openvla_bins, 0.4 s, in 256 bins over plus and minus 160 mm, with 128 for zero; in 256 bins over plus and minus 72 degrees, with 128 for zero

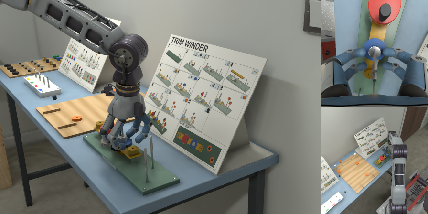R -91 95 1098, -7 89 46, 72 -27 64, 34, tips 18 -25 131, 18 25 131, -18 26 131, -18 -25 131. Base. Camera 1335, -4 -94 -35

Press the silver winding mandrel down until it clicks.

128 131 129 128 128 128 69 128 128 128 128 128 128 128 128 128 128 128 128 128 128 128
